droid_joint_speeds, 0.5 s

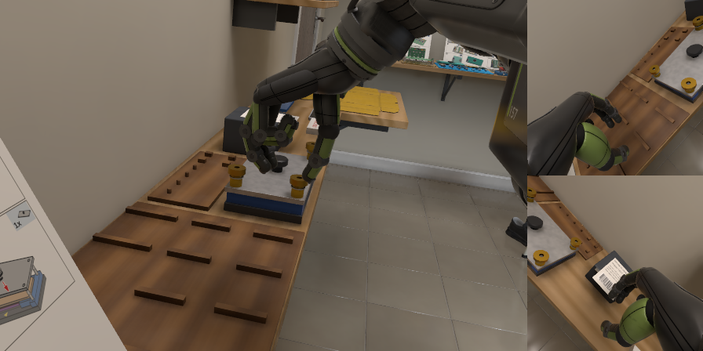R joints 128 89 -113 132 81 -68 31, 381 -314 142, 0 -1 -100, 97 25 0, 35, tips 15 21 124, 24 72 126, 7 72 125, -10 40 66, -22 39 59. L joints 115 70 -101 137 75 -69 56, 389 203 147, 1 -1 -100, -96 28 -1, 35, tips 15 -22 124, 24 -72 126, 6 -72 125, -10 -40 66, -21 -40 59. Torso joints 336. Base. Camera 330 717 327, 15 -92 -35, -98 -20 10

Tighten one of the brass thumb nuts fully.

[0.00, 0.00, 0.00, 0.00, 0.00, 0.00, 0.00, 0.63, 0.000, 0.000, 0.000, 0.000, 0.000, 0.000, 0.000, 0.000, 0.000, 0.000, 0.000, 0.000, 0.000, 0.000, 0.000, 0.00, 0.00, 0.00, 0.00, 0.00, 0.00, 0.00, 0.63, 0.000, 0.000, 0.000, 0.000, 0.000, 0.000, 0.000, 0.000, 0.000, 0.000, 0.000, 0.000, 0.000, 0.000, 0.000, 0.000, 0.000, 0.000, 0.000]
